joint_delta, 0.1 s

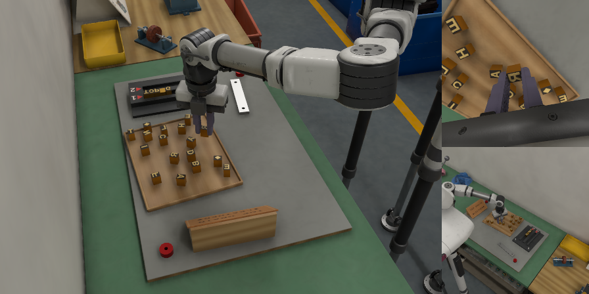R joints -57 101 98 119 84 77 58, 668 -11 78, 1 -1 -100, -88 47 -1, 18. Torso joints 627. Base. Camera 822 780 772, -17 -71 -68, -96 26 -3

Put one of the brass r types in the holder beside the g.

R536513495492485500335482 B500500500
